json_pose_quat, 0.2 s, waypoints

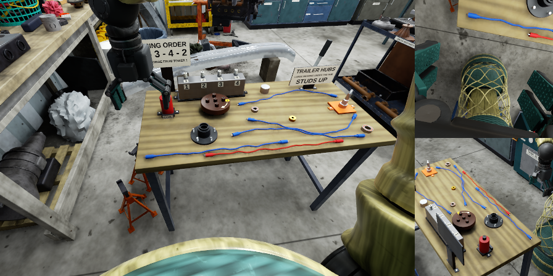R 583 15 310, 0 0 -100, -26 -96 0, 112. Base. Camera 127 -23 619, 66 -20 -72, -29 -96 0
{"arm": {"position": [0.583, 0.015, 0.310], "rotation": [0.001, -0.991, 0.133, -0.002], "gripper": 0.112}, "base": [0.000, 0.000, 0.000]}

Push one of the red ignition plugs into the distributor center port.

{"arm": {"position": [0.586, 0.000, 0.310], "rotation": [0.001, -0.990, 0.144, -0.001]}, "base": [-0.002, 0.000, 0.016]}
